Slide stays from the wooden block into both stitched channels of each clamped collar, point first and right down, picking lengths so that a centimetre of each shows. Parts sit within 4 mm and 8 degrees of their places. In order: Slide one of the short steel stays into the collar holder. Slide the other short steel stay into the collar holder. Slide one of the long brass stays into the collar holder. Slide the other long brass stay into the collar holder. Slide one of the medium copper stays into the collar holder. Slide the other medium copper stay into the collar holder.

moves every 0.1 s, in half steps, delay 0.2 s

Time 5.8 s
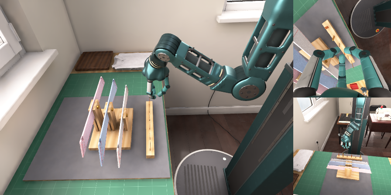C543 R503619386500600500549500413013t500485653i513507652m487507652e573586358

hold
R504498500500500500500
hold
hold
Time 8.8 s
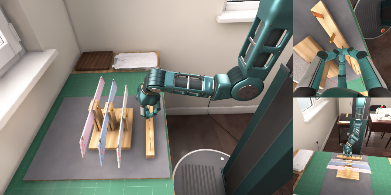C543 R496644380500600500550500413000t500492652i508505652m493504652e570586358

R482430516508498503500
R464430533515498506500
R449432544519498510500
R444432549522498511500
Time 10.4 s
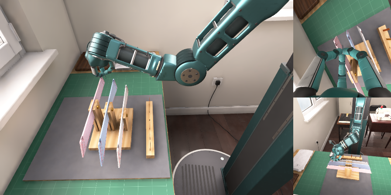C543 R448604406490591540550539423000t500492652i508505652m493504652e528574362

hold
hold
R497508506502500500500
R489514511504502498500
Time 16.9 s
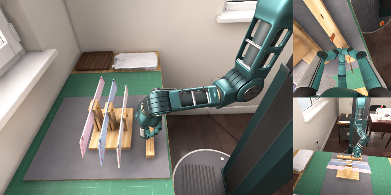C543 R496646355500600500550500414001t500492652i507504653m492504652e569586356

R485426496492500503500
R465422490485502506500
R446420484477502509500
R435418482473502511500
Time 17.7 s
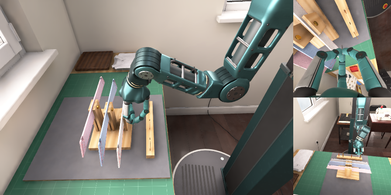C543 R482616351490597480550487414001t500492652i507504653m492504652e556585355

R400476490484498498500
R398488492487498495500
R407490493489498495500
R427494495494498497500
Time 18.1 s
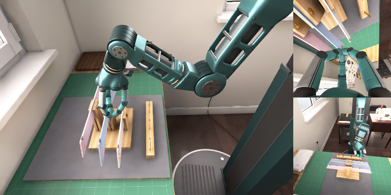C543 R464605348488593465550475417001t500492652i507504653m492504652e538579356

R449496498496500497500
R476498499
hold
R500502500500500502500
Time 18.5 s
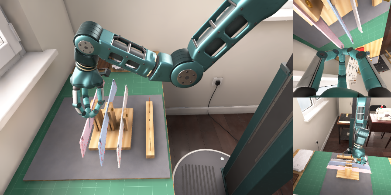C543 R447604347492591459550468420001t500492652i507504653m492504652e523570357

hold
hold
R496506484502500496500
R490510471501498492500
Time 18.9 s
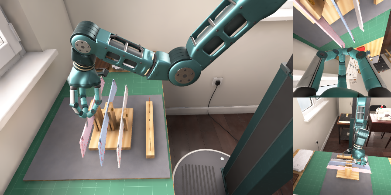C543 R446604347491591459550468420001t500492652i507504653m492504652e522569357

R487510463501498494500
R490510467
R493506477500500498500
R494500487
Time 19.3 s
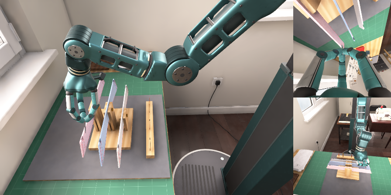C543 R445606342495591459550467420001t500492652i507504653m492504652e519567354

R493498495
R494500499
R492502499
R494502499
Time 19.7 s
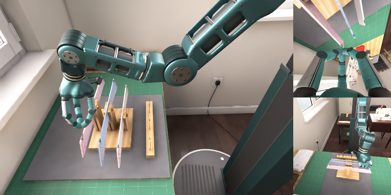C543 R443606338496591459549466420001t500492652i507504653m492504652e517566353

R496500498
R498502498
R500508498
R502512496
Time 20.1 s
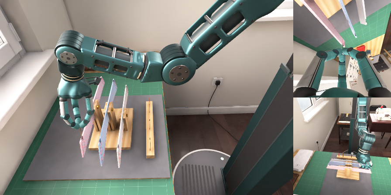C543 R442607338496591459549466420001t500492652i507504653m492504652e516565353

R501516494500498498500
R499520492502498496500
R497524490501496492500
R495524489501496490500t500504498i492494495m506497496
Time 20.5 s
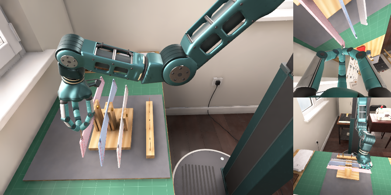C543 R442608338496591459550466420001t500492652i507504653m492504652e517565352

R495520491501498492500
R497512494500498496500
R500506498
Rt500503499i493495496m505498498
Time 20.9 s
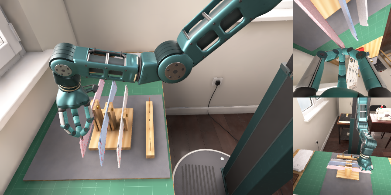C543 R441613335503591460549463421001t500492652i507504653m492504652e513562351

Ri494495496m504499498
Ri494495496
Rt500502499i496496497m503499498
R500498500t500501499i498499499m501500499
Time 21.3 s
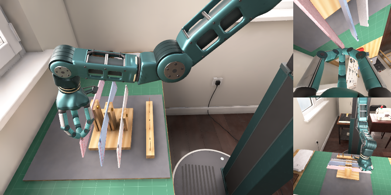C543 R441615335504591459550463422001t500491652i507504653m492505652e513561351

Rt500499500i501500500m499500500
R500496502t500498500
R500494504t500498500i502501500m498501500
R501480510t500497500i502501500m498501500
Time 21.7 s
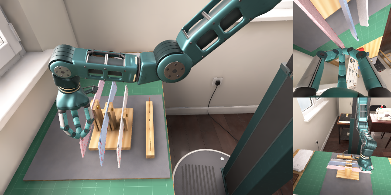C543 R441614335504591459550463422002t500491652i508505653m491505652e513561351

R508468515502500500500t500495500i505503500m496502500
R540478515508500503500t500496500
R578498513515502508500
R604512510519502510500
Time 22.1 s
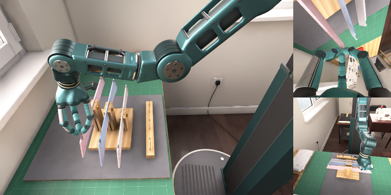C543 R442610337504592460550463421008t500487652i511506653m489506652e513562352

R610518509521502509500i500500499
R612522509521502509500
R608526509521502508500
R604534510522500501500
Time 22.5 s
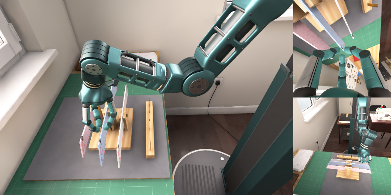C543 R461612339497596472550477417014t500485652i514508653m487508652e532576351

R600544510524500497500
R596554509523500493500
R586560508521498489500
R557566507515498490500
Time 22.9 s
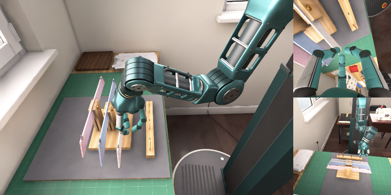C543 R480617341494599486550491414014t500485652i513508652m487508652e554584351

R529570505509500495500
R510562501
R502546500
R500524500
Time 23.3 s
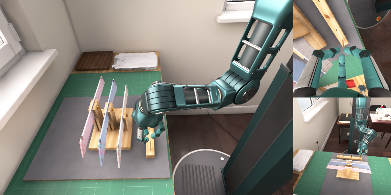C543 R496633343500600500550500414014t500485652i513508652m487508652e565586354

hold
R500500500
hold
Rt500503500i498499500m502499500
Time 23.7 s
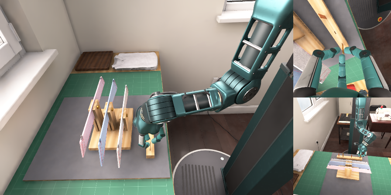C543 R496639343500600500550500413014t500485652i513508652m487508652e565586354

R502500500t500505500i497498500m504498500
hold
Rt500505500i496498500m504498500
Rt500505500i496498500m504498500
Rt500505500i496498500m504498500
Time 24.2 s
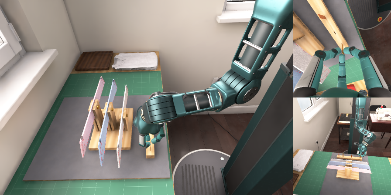C543 R497639343500600500550500413007t500489652i511506652m490506652e566586354

Rt500501500i500500501m504497500
Rt500502498i497498498m503498498
R500496500t500506496i492496495m507496495
R500478500
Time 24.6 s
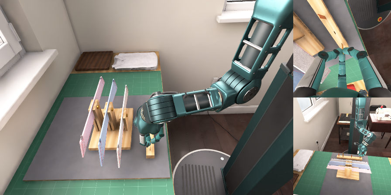C543 R497639343500600500550500413002t500492653i509505653m492505653e566586354

R498454500498500500500m507496496
R480434504492500503500
R461424511485500506500
R441422515477502511500t500504499i495497498m504497498
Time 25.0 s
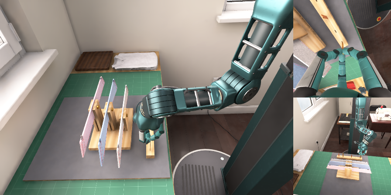C543 R496632343500600499550499414000t500493652i508505652m493504652e565586354

R429422517471502514500
R424422519469502514500
R422426520471502512500t500504498i495497497
R418438518472502505500
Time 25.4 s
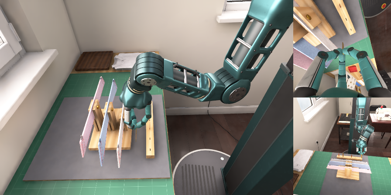C543 R483615346491598481550488414000t500493653i509505653m493504652e557585353

R417452516476500499500
R429470513481498494500
R449482508487496494500
R474492503494498497500
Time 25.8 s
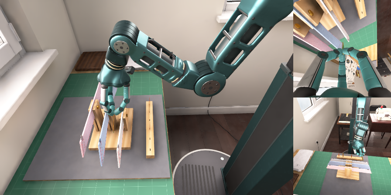C543 R466603349488592463550473418000t500493653i508505652m493504652e540580356

R492496501
hold
hold
R494506485502512498500
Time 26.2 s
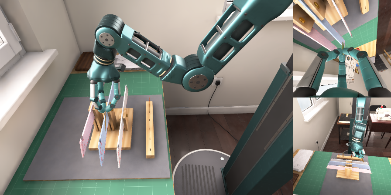C543 R461601350491591459550468420000t500493653i508505652m493504652e532576358

R488510471503520494500
R488510465501514494500
R490510467
R493506477
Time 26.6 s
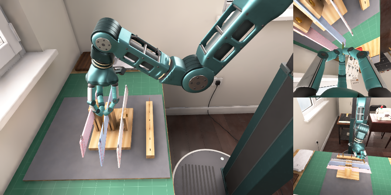C543 R459603346490591461542468415000t500493653i508505652m493504652e531576356

R494500487500500500500
R495500495
R494500497
R492500499
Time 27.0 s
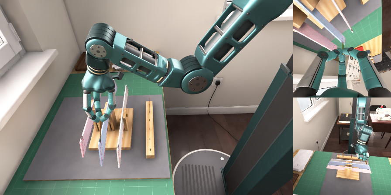C543 R458604342490592461541468415000t500493653i508505652m493504652e530575354

R494500499
R496502498
R498504498
R500508498
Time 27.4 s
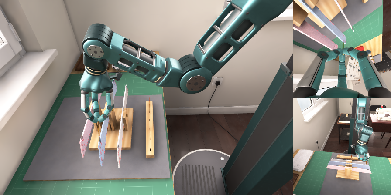C543 R456604342491592461541468415000t500493653i508505652m493504652e529574354

R502512496
R499516494500498496500
R497520492501498494500
R495524489501496492500
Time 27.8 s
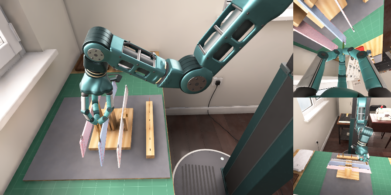C543 R456606341491591461541468415000t500493653i508505652m493504652e529574354

R494528487501496490500
R495528489499496492500
R497528488500498496500
R499528488
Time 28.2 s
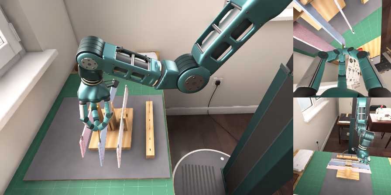C543 R455611338498592461541465416000t500493653i508505652m493504652e527573353

R501528488
R501522490
R501514494
hold
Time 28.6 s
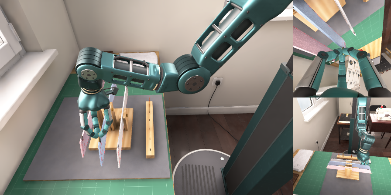C543 R455617336499592461542464416000t500493653i508505652m493504652e527572352

hold
Ri496498498m504498498
R500500500t500501499i498499499m501499499
R500498500t500499500i501500500m499500500
R500494504t500498500i501501500m499501500
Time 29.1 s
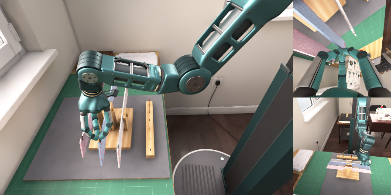C543 R455618335499592461542465416000t500493652i509505652m493504652e527573351

R499480510t500498500i502501500m498501500
R504470520502500500500t500498500i502501500m498501500
R521482544506498503500t500494500i505503500m495503500
R540506566513496505500i503502500m496502500
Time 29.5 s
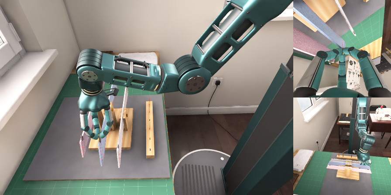C543 R455616336499592461542464416004t500491653i510506653m491505653e527573352

R554522580517494506500
R558528582519494508500t500498500
R561532583519494508500
R560534581517494508500
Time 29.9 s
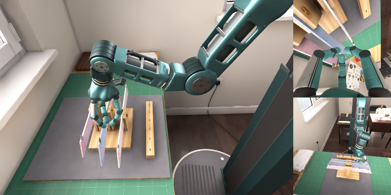C543 R463616349497595468545473415013t500486653i513508653m487507653e535577355

R561530583519496506500
R561526583518496502500
R561520583518498498500
R562516581517498494500
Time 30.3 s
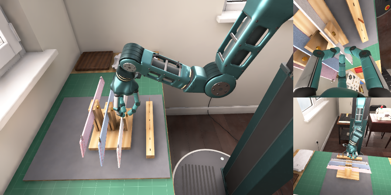C543 R476623367493598481549487414014t500485653i514508653m487508653e552584359

R562512581519498492500
R560516577519500492500
R543534555513500494500
R524552529508500497500
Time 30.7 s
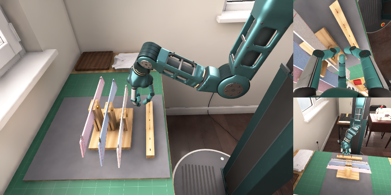C543 R490627385497600494550496414014t500485653i514508653m487508653e563586359

R507554511
R502544502
R500526498
hold
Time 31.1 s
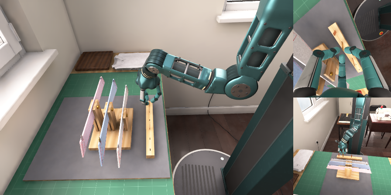C543 R496636393500600500550500414014t500485653i514508653m487508653e568586359

hold
hold
R500498500t500505500i495497500m505497500
R500496500
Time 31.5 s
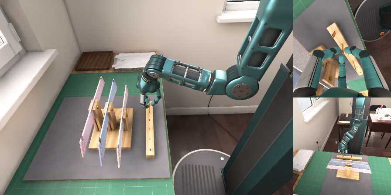C543 R496639392500600500550500414014t500485653i514508653m487508653e568586359

Rt500505500
Rt500505500i495497500m505497500
Rt500505500i495497500m505497500
Rt500502499i499499499m503498499
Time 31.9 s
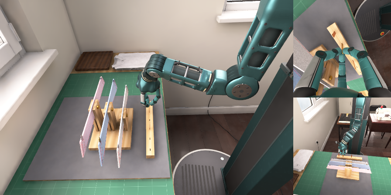C543 R496639392500600500550500414005t500489653i509505653m491505653e568586359

Rt500503497i495497496m505497496
R500498500t500505496i492495494m508496494
R500482500m507496495
R498462502
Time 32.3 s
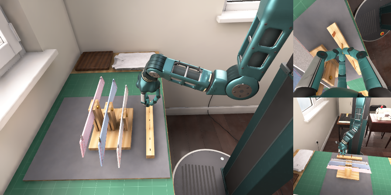C543 R496639392500600500550500414002t500491653i509505653m493504653e568586359

R488444503504500502500i493496496
R477434507509498505500
R459432513515498508500
R444434519522498511500
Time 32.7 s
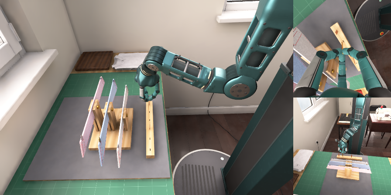C543 R495631393499600501550502413000t500492652i508505652m493504652e567586359

R436434522524498513500
R434434520524498513500
R430436521524498511500
R428442519525498509500
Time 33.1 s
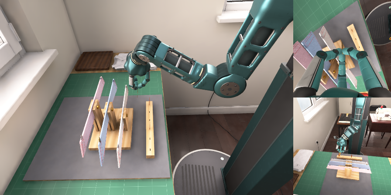C543 R483615398491598518551520416000t500492652i508505652m493504652e559585360

R427454515523500503500
R431468508520502498500
R442480505515502494500
R458486503511502495500
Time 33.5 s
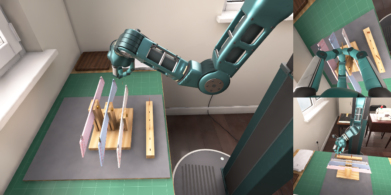C543 R468604402487593534550536421000t500492652i508505652m493504652e546582361

R478492503
hold
hold
hold
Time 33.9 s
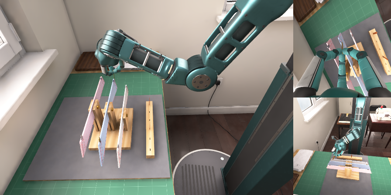C543 R460601403491591540550539423000t500492652i508505652m493504652e536578361

R495508505502496498500
R489514511501494494500
R489512511501496494500
R489508509
